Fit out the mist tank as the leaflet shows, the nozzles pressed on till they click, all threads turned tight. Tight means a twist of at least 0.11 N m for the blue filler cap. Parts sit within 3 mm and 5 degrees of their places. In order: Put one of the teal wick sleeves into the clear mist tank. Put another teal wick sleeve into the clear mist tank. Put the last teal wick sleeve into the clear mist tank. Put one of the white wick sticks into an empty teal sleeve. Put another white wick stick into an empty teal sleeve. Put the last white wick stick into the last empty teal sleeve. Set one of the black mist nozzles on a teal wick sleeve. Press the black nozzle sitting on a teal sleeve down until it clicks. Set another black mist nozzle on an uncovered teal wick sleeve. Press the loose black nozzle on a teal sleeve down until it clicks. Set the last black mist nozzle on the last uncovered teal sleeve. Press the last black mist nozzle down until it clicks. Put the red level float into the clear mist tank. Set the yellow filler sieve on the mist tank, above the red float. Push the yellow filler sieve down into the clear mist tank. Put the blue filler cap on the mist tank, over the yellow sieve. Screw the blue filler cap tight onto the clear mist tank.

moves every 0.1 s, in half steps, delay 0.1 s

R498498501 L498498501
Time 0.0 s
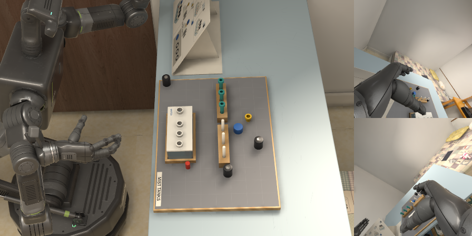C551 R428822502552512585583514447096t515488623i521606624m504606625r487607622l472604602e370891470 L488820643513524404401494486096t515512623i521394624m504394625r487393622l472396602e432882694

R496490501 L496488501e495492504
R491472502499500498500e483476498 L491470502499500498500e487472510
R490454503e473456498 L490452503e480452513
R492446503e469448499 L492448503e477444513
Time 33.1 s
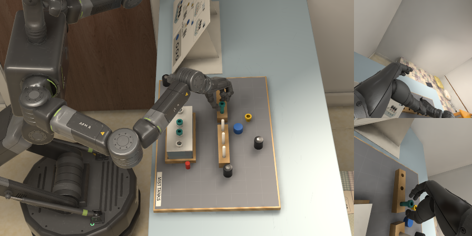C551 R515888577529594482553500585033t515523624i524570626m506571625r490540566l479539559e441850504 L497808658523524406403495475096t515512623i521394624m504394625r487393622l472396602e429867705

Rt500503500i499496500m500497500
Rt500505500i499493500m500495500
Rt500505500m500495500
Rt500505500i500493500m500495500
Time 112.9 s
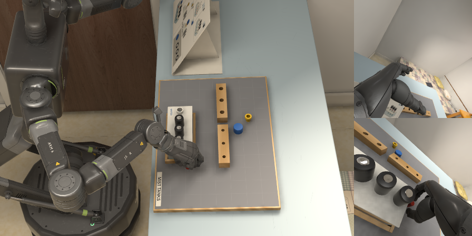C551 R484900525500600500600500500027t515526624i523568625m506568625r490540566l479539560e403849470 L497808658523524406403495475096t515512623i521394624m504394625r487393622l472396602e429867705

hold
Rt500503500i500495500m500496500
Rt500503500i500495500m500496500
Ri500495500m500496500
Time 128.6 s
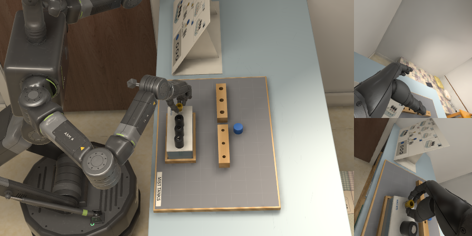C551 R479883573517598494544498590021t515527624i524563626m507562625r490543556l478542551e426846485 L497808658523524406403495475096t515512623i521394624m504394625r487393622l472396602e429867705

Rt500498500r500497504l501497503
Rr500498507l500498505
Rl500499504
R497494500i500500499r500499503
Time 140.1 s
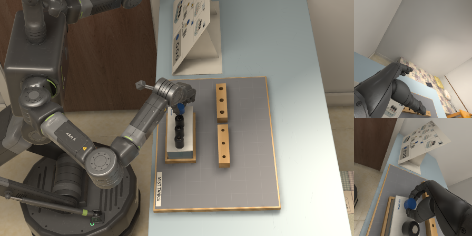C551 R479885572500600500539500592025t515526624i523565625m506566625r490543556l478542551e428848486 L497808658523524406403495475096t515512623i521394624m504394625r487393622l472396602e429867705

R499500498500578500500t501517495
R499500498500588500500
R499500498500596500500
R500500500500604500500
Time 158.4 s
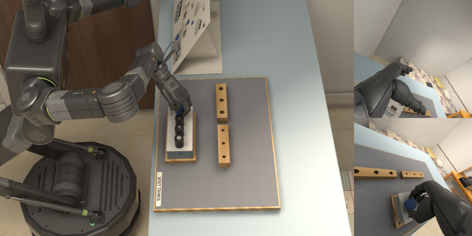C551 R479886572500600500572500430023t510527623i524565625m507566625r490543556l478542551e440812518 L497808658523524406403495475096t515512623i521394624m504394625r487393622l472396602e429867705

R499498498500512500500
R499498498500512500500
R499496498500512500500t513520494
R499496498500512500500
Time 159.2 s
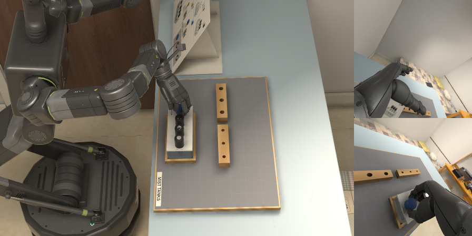C551 R479886572500600500561500421023t512527624i524565625m506566625r490543556l478542551e442813521 L497808658523524406403495475096t515512623i521394624m504394625r487393622l472396602e429867705

hold
hold
R499498498
hold
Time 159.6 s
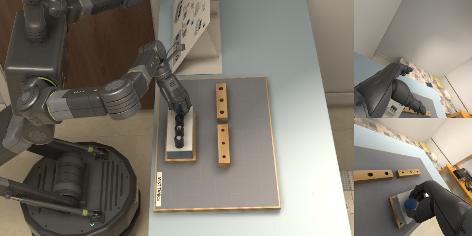C551 R479886572500600500563500422023t515527624i524565625m506565625r490543556l478542551e441813521 L497808658523524406403495475096t515512623i521394624m504394625r487393622l472396602e429867705

Rt506512498i499495499m500494498
Rt501501500i500499500m500499500
Rt500499500i500501500m500501500
Rt500499500i500502500m500502500
Rt501499500i500503500m500502500
Rt501498500i500503500m500503500
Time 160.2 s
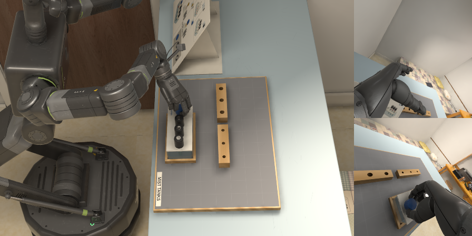C551 R479886572500600500562500422028t514524624i524566625m506567626r490543556l478542551e442813521 L497808658523524406403495475096t515512623i521394624m504394625r487393622l472396602e429867705

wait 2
Ri500502500m500502500r500498503l500499503
Rt500501500r500498506
Rr500499504l501498506
Rr500500503
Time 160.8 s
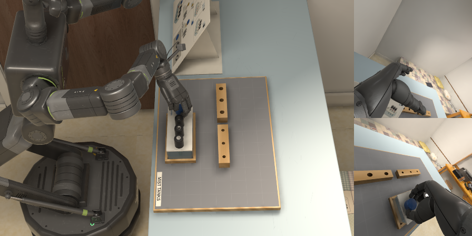C551 R479886572500600500562500422033t515522624i524570625m506571626r490541559l478541553e442813521 L497808658523524406403495475096t515512623i521394624m504394625r487393622l472396602e429867705

Ri499500500r500500502l500500503
Rl500500502
Rr500500502l500500502
Rr500500502
Rr500500502
Rr500500502
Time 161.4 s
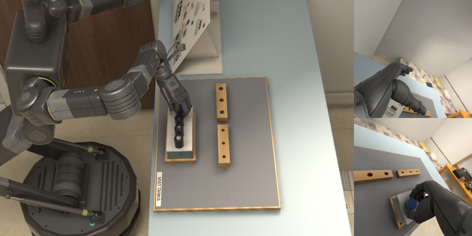C551 R479886572500600500562500422033t515523624i523571625m506571626r490541564l478539559e442813521 L497808658523524406403495475096t515512623i521394624m504394625r487393622l472396602e429867705

R498498497
Rr500499501
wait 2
R499478498
R496458498t500497500i500503500m500502500
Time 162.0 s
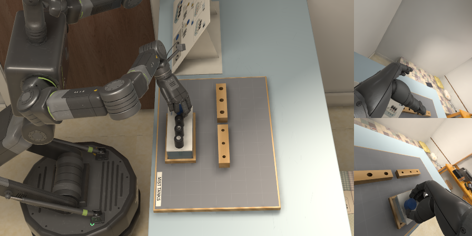C551 R479886572500600500562500422033t515523624i523571625m506571626r490540566l478539559e442813521 L497808658523524406403495475096t515512623i521394624m504394625r487393622l472396602e429867705

R490436497498498501500t500491500i500508500m500508500
R485428497495492504500t500490500i500509500m500509500
R477438500491482507500t500493500e480464500
R473458501486474511500
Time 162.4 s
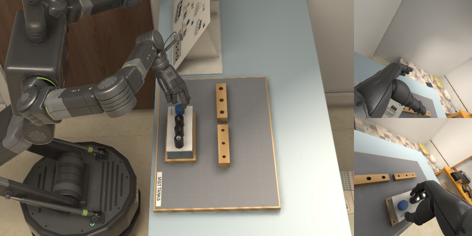C551 R477873572498600497565499424049t515515625i523578625m506579626r490540566l478539559e439808519 L497808658523524406403495475096t515512623i521394624m504394625r487393622l472396602e429867705

R468468502483468514500
R464470503483468514500e482468506
R463470501484468512500e473456508
R460470501484468512500e475460510
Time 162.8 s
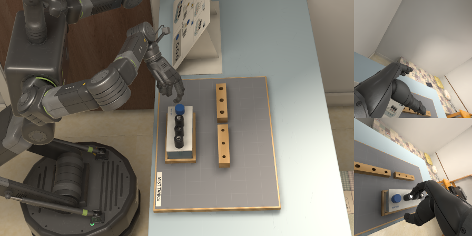C551 R471867572492598484580497440052t515513625i523580625m506581626r490540566l478539559e435802520 L497808658523524406403495475096t515512623i521394624m504394625r487393622l472396602e429867705

R463472501484470512500
R467474500484474512500
R474480500487480510500e488484504
R482486499492486506500e487482505
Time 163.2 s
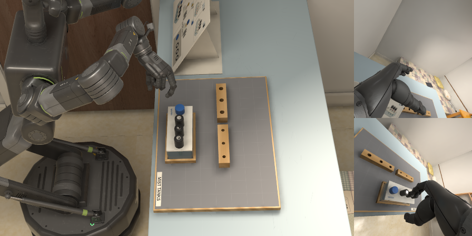C551 R463861572488595471591499458052t515513625i523580625m506581626r490540566l478539559e431795521 L497808658523524406403495475096t515512623i521394624m504394625r487393622l472396602e429867705

R490492500498492504500e490488503
hold
R498498497500500500500
hold
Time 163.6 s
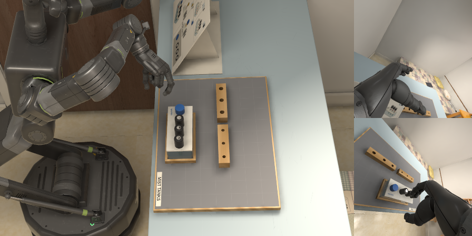C551 R462860572487594468593500463052t515513625i523580625m506581626r490540566l478539559e429793522 L497808658523524406403495475096t515512623i521394624m504394625r487393622l472396602e429867705

hold
hold
hold
hold
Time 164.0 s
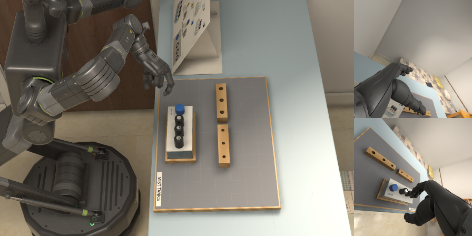C551 R462860572487594468593500463052t515513625i523580625m506581626r490540566l478539559e428793522 L497808658523524406403495475096t515512623i521394624m504394625r487393622l472396602e429867705

hold
hold
hold
hold
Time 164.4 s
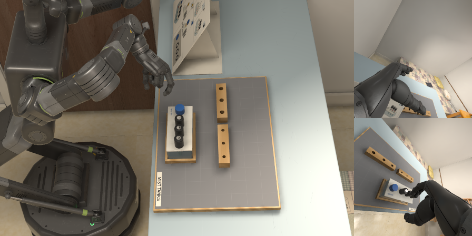C551 R462860572487594468593500463052t515513625i523580625m506581626r490540566l478539559e428793522 L497808658523524406403495475096t515512623i521394624m504394625r487393622l472396602e429867705

done
